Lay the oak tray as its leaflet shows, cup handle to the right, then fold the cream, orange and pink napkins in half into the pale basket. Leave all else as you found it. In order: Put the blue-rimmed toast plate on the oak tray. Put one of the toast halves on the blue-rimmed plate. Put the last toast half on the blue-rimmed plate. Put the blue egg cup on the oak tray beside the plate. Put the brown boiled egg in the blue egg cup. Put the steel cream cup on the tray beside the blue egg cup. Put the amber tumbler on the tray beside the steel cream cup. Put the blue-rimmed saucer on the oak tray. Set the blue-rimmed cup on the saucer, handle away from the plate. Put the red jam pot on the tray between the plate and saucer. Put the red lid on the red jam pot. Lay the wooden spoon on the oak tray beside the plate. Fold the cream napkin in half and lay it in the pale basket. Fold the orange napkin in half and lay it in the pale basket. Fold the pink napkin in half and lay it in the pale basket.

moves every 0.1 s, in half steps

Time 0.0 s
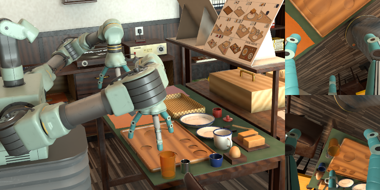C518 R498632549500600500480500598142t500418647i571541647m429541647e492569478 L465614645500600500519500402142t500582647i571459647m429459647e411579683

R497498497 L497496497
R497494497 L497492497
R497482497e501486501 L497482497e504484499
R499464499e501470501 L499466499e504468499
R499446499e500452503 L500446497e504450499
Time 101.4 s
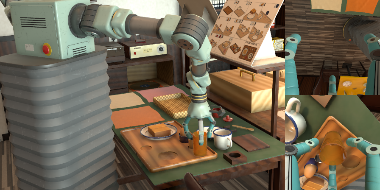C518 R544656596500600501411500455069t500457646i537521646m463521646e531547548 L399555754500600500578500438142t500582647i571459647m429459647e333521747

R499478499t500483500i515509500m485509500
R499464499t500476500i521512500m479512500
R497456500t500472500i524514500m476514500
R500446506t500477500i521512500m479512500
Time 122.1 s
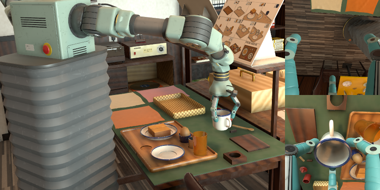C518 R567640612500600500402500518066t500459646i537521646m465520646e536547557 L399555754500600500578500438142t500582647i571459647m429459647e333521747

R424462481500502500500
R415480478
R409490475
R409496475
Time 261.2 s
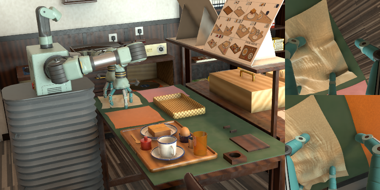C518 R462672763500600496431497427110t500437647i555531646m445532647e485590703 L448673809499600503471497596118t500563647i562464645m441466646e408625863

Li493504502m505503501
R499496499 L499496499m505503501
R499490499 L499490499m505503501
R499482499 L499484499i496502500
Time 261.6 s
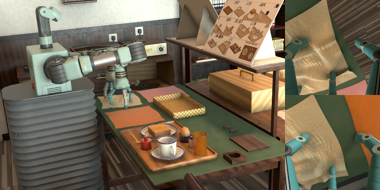C518 R462672763500600496431497427110t500437647i555531646m445532647e485590703 L448672809499600503472497596111t500563647i556467647m446469647e408625863

R499476499 L499476499m502501500
R499472499 L499472499i499501500m499499500
R499474499 L499472499
R499478499 L499476499i501500500
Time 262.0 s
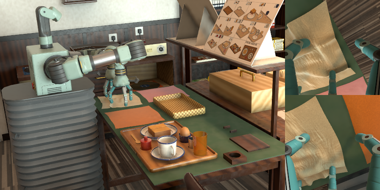C518 R462668763500600496431498427110t500437647i555531646m445532647e485587703 L448669809499600503472496596108t500563647i554469647m447469647e409623863

hold
hold
hold
Rt500501500i499500500 Lt500499500i499500500
R497496497t500509500i492495500m508495500 L500496497t500490500i492504500m507504500
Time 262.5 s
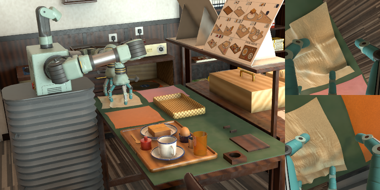C518 R462667763500600496431497427110t500437647i554531646m445532647e484586703 L448667810499600503472496596108t500562647i554469647m446469647e409621864

R494496497503502500500t500512500i489494500m511494500 L501496499499502499500t500488500i490506500m509505500
R494494497503504500500i489494500m511494500 L504496499i490506500m509505500
R493496499504504501500t500506500i489494500m511494500 L504496499496502499500t500494500i490506500m509506500
R493494499504504501500t500503500i489494500m510494500 L504494499i490506500m510506500
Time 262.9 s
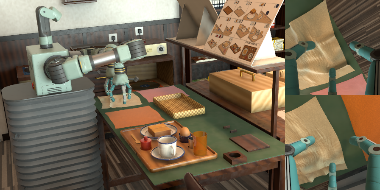C518 R462667763500600497430498428082t500449647i541524646m458524647e484586702 L449667809500600502472498596083t500550647i542476647m457475647e409621864

R493496499506504500500t500504500i490494500m510494500 L504494499496502499500t500497500i490506500m510506500
R490494499506504500500t500506500i496497500m504497500 L504494499496504499500t500495500i491505500m510505500
R490494499506504500500t500511500i496497500m504497500 L504496499496504499500t500489500i495502500m505503500
R490494499506506500500t500501500i498499500m502499500 L504496499494504500500t500499499i498501499m502501499
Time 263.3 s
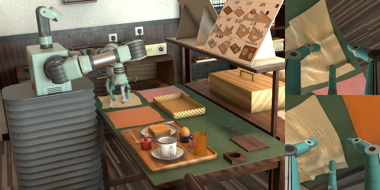C518 R460666764500600500428500430066t500457647i534519647m465520647e485587701 L450666810500600500474500597064t500543647i533481647m466480647e408622864

R490496499506506500500t500506499i489494498m511494498 L504496499494504500500t500494499i492504498m508505498
R490496499507506501500t500505500i498499500m503499500 L504496499493504499500t500496500i499501500m501501500
R493496499507508501500t500509498i493496498m507496498 L504496499494504497500t500495500i496503500m505503499
R493498499t500502500i503502501m497502501 L504498499t500489498i489506497m511507497
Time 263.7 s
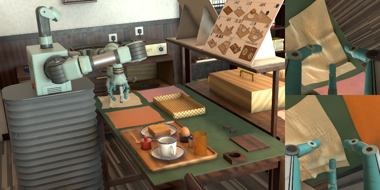C518 R459666764499600504426502433052t500463646i528516646m471517646e485588699 L451666809501600496476504597055t500539646i530483646m470483646e407623864

R493500499t500501501i503502501 L504500499t500498500i499500500m501500500
R493502499t500499501 Li504497501m496497501
R493502499 L501502499m492495502
R496502499 Li505497501
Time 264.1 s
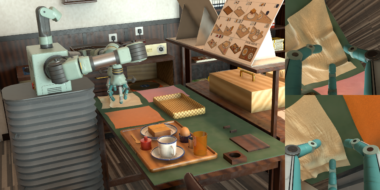C518 R458666764499600505425503434058t500463647i532518647m468518647e485589699 L451667810501600496476504597055t500537646i531482646m469482646e407623864

R497502497 L499502499
R497502497
R499502499 L499500499
L499500499
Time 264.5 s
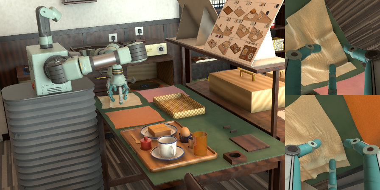C518 R458667764499600505425502434058t500463647i532518647m468519647e485589699 L451667810501600496477504597057t500537646i532481647m468481647e407623864

hold
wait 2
R497500497 L500500497
R497504497 L500504497
R497508497 L499508499
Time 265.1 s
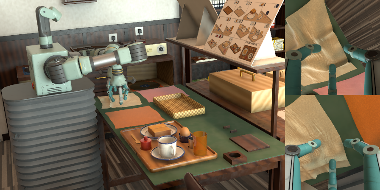C518 R458667764499600505425503434058t500463647i532518647m468519647e485590699 L451667810501600496476504597057t500537646i532481647m468481647e407624864

R499510499 L499510499
R499512499 L499512499
R499514499 L500512500
R499514499 L500512500
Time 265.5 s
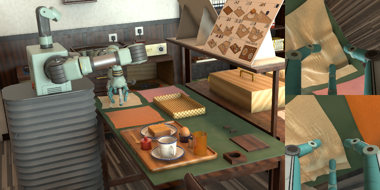C518 R458669764499600504425502434058t500463647i532518647m468519647e486591699 L451670810501600496477504597057t500537646i532481647m468481647e406625864

R499514499 L499512499
R499512499 L499512499
R500510497 L499510499
R500508497 L499508499
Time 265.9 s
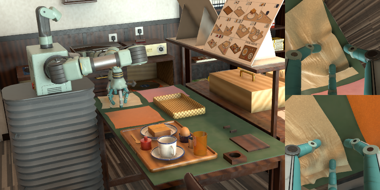C518 R458672764499600504425502434058t500463647i532518647m468519647e486593700 L451672810501600496477504597057t500537646i532481647m468481647e406627864

hold
L499504499
R499502499
hold
Lt500501501
Ri501501500
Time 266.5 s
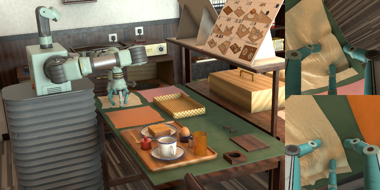C518 R458672764500600504425502434058t500463647i531518646m468519647e486593700 L451672810501600497476504597057t500536646i532481647m468481647e406627864

Lt500502501
Rt500505500i496498500m504497500 Lt500496501i496503500m504503500
Ri497498501
Rt500505500m504497500 L499502499497502500500m504503500
Rt500505500i496498500m505498500 L499504496t500494500i496502500m504502500
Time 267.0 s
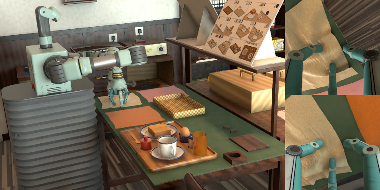C518 R458672764500600504425502434051t500468647i531518647m472516647e486593700 L451672810501600497477503597050t500535647i528484646m472484647e406626864

Rt500505500i496498500m505498500 L499504496t500494499i496502500m504502500
R500502500503500500500t500505500i495498500m505498500 Lt500493499i496502500m504502500
Rt500505500m504497500 Li496502500m504502500
Rt500505500m504497500 L499504496497500500500i496502500m504502500
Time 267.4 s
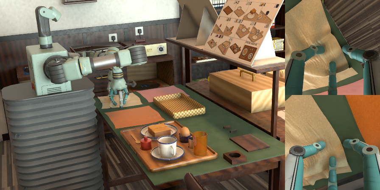C518 R458672764500600504425502434042t500474647i530518647m477513647e486593700 L451672810501600497477503597042t500533647i524486646m476486647e406626864

R497502500t500505500i495497500m504497500 Li496502500m504502500
Rt500505500m505497500 Lt500494499i496503500m504503500
Rt500505500i499499500m505498500 Li496503500m504503500
Rt500505500m505498500 Li496503500m504503500
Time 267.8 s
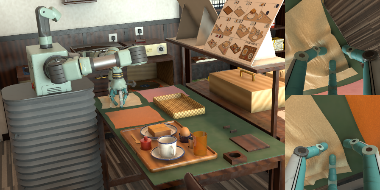C518 R458672763500600504425502434034t500480647i530517647m482510647e486593700 L451672810501600497477503597035t500533647i519489647m481489647e406626864

Rt500505500m505497500 Li496502500m505502500
Rt500505500i499500500m505497500 Lt500494500i496502500m505502500
Rt500505500i499500500m505497500 Li496502500m505502500
Rt500505500m505497500 Lt500499500i496502500m505503500
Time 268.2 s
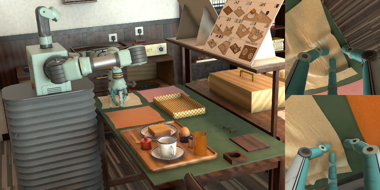C518 R458672764500600504425503434027t500486647i531518647m488507647e486593700 L451672810501600497477503597027t500532648i515491647m486492647e406626864

Rt500505500i499500500m505497500 Lt500499499i496502500m505503500
Rt500505500i499500500m505497500 Li496503500m505503500
Rt500505500i500500501m505497499 Li495503500m505503500
Rt500505500i500500501m505497500 Lt500499500i495503500m505503500
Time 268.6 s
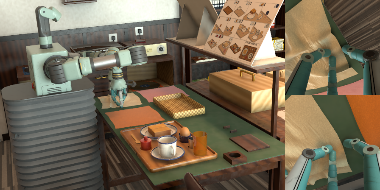C518 R458672764500600504425503434019t500492647i531518646m493504647e486593700 L451672810501600497477504597020t500533647i510494647m492495647e406626864

Rt500505500m505497500 Lt500499500i495503500m505503500
Rt500506499m505497499 Li495503500m505503500
Rt500507499m506496499 L499504496i495503500m505503500
Rt500505497i495498499m506495496 Li494503499m506504499
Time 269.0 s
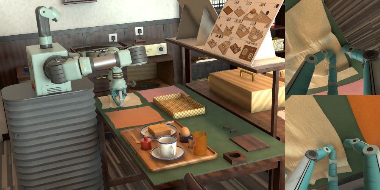C518 R458672764500600505425503434017t500494648i532518647m494505649e486593700 L452672810502600496477504597014t500533647i506497648m495498648e406626864

Rt500510494i488493496m513491491 Li493503499m502501499
Rt500516490i480489493m520487485 Lt500495499i492503496m508504496
Rt500519488i480488491m524485482 Lt500488497i485507490m516508490
Rt500504500i503502503m504495499 Lt500495500i497500498m504500498
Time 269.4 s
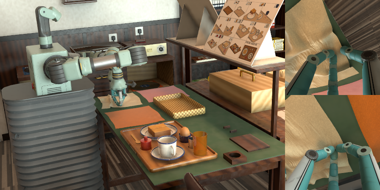C518 R458672764500600505425503434002t500497646i515509641m497506647e486593700 L452672810502600495477505597010t500528646i505499648m494499648e406627864

Ri505503505 Lt500497501
Rt500503500i506503506 Lt500498502
Lt500496500i497499499m503500499
Ri497498501 Lt500495500
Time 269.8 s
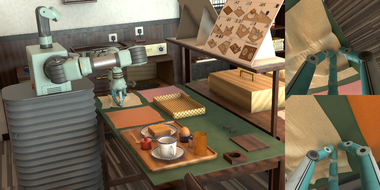C518 R458672764500600505425503434006t500495649i519511646m497506649e486593699 L452672810502600496477505597008t500523647i506498648m494498648e405627864

Ri496498500 Lt500495500
Ri496498500 Lt500495500i497500499
Ri495498500 Lt500495500
Ri496498500 Lt500495498i491503495m509504495
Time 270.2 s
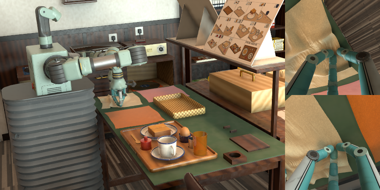C518 R458672764500600505425503434003t500495649i515509647m497506649e486593699 L452672810502600496477504597005t500519647i507498648m494498648e405627864

Ri496498500 Lt500489495i483508490m517509490
Ri496497500 Lt500484492i476512483m524513483
Ri496497500 Lm524512483
Ri496497500 Li477509484
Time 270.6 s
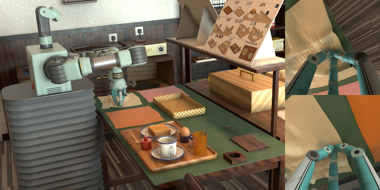C518 R458672764499600505425503434000t500495649i511506647m496506649e486593699 L452672810502600495477505597000t500512644i505501647m495500647e406627864

Ri495497500 Lt500501503i495498500m502498500
R499504499i494497500
Ri494497499
Ri493496499 Lt500497501
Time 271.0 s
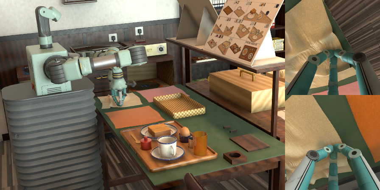C518 R458672764500600505425503434000t500495649i509505648m496505649e486593699 L451672810502600495477505597000t500513647i505500648m494499648e405627864

Ri492496499 Lt500495500i495500499
Rt500507497i494497497m506494496 Lt500495500
Rt500513493i486492491m515489490 Lt500494500
Rt500520489i479488485m523485484 Lt500493499
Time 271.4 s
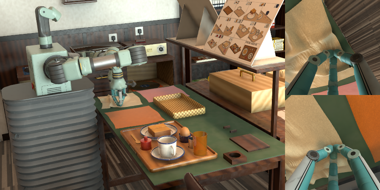C518 R458672764499600505425503434000t500495649i507504648m496505649e486593699 L451672810502600496477505597000t500510648i505499649m493498649e405627864

Rt500522486i477487482m525483480 Lt500492499
Rt500521487i477487483 Lt500494497i492503496m508503496
Lt500488493i484508490m517508490
Lt500482489i477513483m524513483
Lt500480489i475514481m526513482
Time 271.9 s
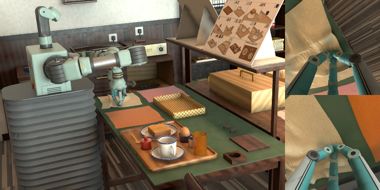C518 R458672764499600505425503434000t500496648i507503648m497506649e486593700 L451672810501600496477505597000t500508647i504499648m494499648e405627864

Lt500481489
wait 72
R500500497t500520488m523483482 L499502496m525512482
R500496497t500502498i492496495m507492494 L499498496t500498499i491503495m509503495
R500492497t500459507i529518506m468515506 L499494496t500538507i531481506m470480506
R500488497t500433502i554532503m440531502 L499490496t500567501i557466502m442464501
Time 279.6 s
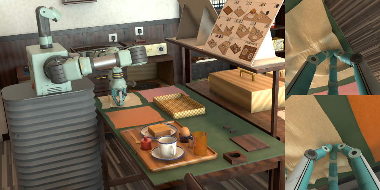C518 R458672764499600505425503434017t500482652i514507650m487509651e486593699 L452671810501600495477505597015t500517650i513494651m486493651e406626864

R499482499t500431499i560536499m435535498 L497484497t500568499i566460497m435461497
R499484496t500444489i560535489m445530489 L497486503t500566488i559465486m448469489
R500482497t500476492i539523486m476513491 L499482504t500537487i527484491m477487492
R499476496t500492496i512507494m492505496 L499474501t500509497i507496497m494496497
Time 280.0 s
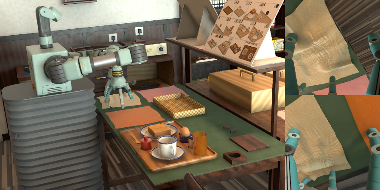C518 R458669764499600505425503434142t500415646i577545643m427542646e486591699 L451669810501600495477505597142t500591642i576456644m427458646e406625864

R499474490t500501500i498499501m501500500 L496474504t500495503m501501501
R499476487500502500500t500502501i493496504 L496476507500502500500t500490505i496503502m502501501
R501482487500506500500t500502501 L496482507501508501500
R501488490497512500500 L497488506501512501500
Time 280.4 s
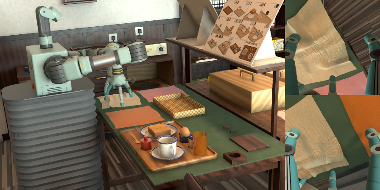C518 R459666762500600505424503435142t500417646i572541646m428541646e486589697 L451666811501600496479504598142t500583646i572459646m429459647e406622865

R501494490497516500500 L497492506503516500500
R500494492497518500500 L497494506503518500500
R500496489499518499500 L496494507503518500500
R499496487499518499500 L496494507501518501500
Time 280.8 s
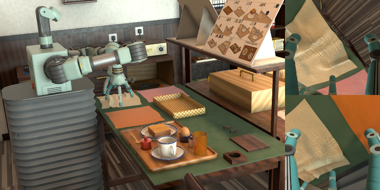C518 R459665761500600504419502442142t500418647i571541647m428541646e486588697 L451665812500600497487503599142t500582647i571459646m429459647e405620866

R500496486499518499500 L496496510501518501500
R501496484499520499500 L497496511501518501500
R501496484499520499500 L496496513504518501500
R501496484499518499500 L496496513504518501500
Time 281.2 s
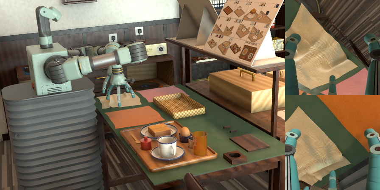C518 R459665759501600503412502452142t500418647i571541647m428541646e486589695 L450665815499600498498502600142t500582647i571459646m429459647e405619867

R501496484497518500500 L494496511504518501500
R500496483497518500500 L494496511501520501500
R500496483497518500500 L496496513501520501500
R500498483499518499500 L497496511503518500500
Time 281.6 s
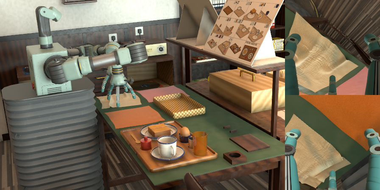C518 R460665756502600501408502461142t500418647i571541647m428541646e486589694 L450665817498600499509501600142t500582647i571459646m429459647e404617868

R501498484499518499500 L497496511503518500500
R503498483497518497500 L494496511503518500500
R503496483496518499500 L496496513501518501500
R501496484496518499500 L496496513501518501500
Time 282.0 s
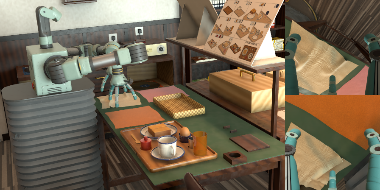C518 R460664754503600499405502470142t500418647i571541647m428541646e486589692 L449665819498600501519500598142t500582647i571459646m429459647e402615869

R501496484499518499500 L496496513503518500500
R501496484499520499500 L494496511504518501500
R500496483499520499500 L494496511504518501500
R500496483497518500500 L494496511503518503500
